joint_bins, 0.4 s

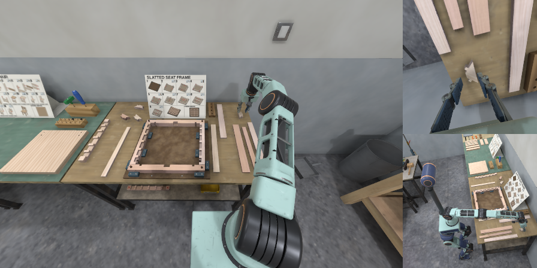R joints 22 73 27 37 -25 58 -7, 777 -168 65, 26 0 -96, -2 100 0, 45. Torso joints 354. Base. Head 0 49. Camera -2 135 688, 66 0 -75, 0 -100 0

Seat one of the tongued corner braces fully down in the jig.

125 138 126 120 128 125 128 82 128 128 128 128 128 128
